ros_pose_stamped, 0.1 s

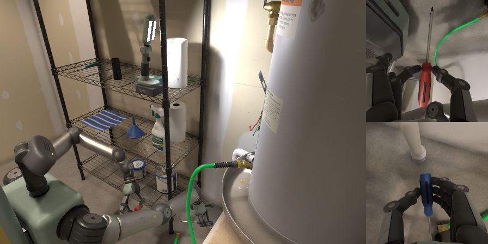R 696 -390 124, 0 -43 -90, -95 -29 14, 20, tips 0 -20 144, 23 16 146, 0 18 146, -23 18 146. L 407 -106 327, -37 -54 -75, 88 -47 -9, 21, tips 0 19 144, 23 -77 145, 0 -19 146, -23 -78 145. Camera -194 -815 1355, 73 49 -48, 55 -83 0
right_pose: {position: {x: 0.6961, y: -0.3897, z: 0.1243}, orientation: {x: 0.793, y: -0.567, z: 0.130, w: 0.179}}
right_gripper: {position: 0.0203}
right_thumb: {thumb_x: 0.0000, thumb_y: -0.0203, thumb_z: 0.1442}
right_index: {index_x: 0.0230, index_y: 0.0155, index_z: 0.1462}
right_middle: {middle_x: 0.0000, middle_y: 0.0177, middle_z: 0.1461}
right_ring: {ring_x: -0.0230, ring_y: 0.0180, ring_z: 0.1463}
left_pose: {position: {x: 0.4072, y: -0.1065, z: 0.3268}, orientation: {x: 0.796, y: 0.492, z: -0.323, w: 0.142}}
left_gripper: {position: 0.0206}
left_thumb: {thumb_x: 0.0000, thumb_y: 0.0188, thumb_z: 0.1438}
left_index: {index_x: 0.0230, index_y: -0.0775, index_z: 0.1450}
left_middle: {middle_x: 0.0000, middle_y: -0.0194, middle_z: 0.1457}
left_ring: {ring_x: -0.0230, ring_y: -0.0781, ring_z: 0.1449}

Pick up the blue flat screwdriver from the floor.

right_pose: {position: {x: 0.6967, y: -0.3902, z: 0.1481}, orientation: {x: 0.793, y: -0.567, z: 0.130, w: 0.178}}
right_gripper: {position: 0.0055}
right_thumb: {thumb_x: 0.0000, thumb_y: 0.0069, thumb_z: 0.1311}
right_index: {index_x: 0.0230, index_y: -0.0005, index_z: 0.1394}
right_middle: {middle_x: 0.0000, middle_y: -0.0004, middle_z: 0.1388}
right_ring: {ring_x: -0.0230, ring_y: 0.0004, ring_z: 0.1394}
left_pose: {position: {x: 0.4075, y: -0.1062, z: 0.3512}, orientation: {x: 0.796, y: 0.492, z: -0.323, w: 0.142}}
left_gripper: {position: 0.0059}
left_thumb: {thumb_x: 0.0000, thumb_y: -0.0089, thumb_z: 0.1294}
left_middle: {middle_x: 0.0000, middle_y: 0.0213, middle_z: 0.1212}
left_ring: {ring_x: -0.0230, ring_y: -0.0782, ring_z: 0.1448}
